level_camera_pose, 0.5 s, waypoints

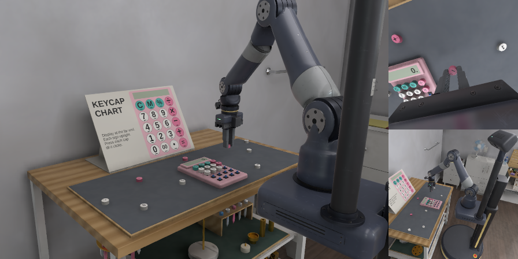R 136 396 1270, 0 100 0, 73 0 69, 20. Base. Camera 474, 0 26 97, 100 -1 0
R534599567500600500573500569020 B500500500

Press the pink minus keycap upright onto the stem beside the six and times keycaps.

R529600537500600500513500599000
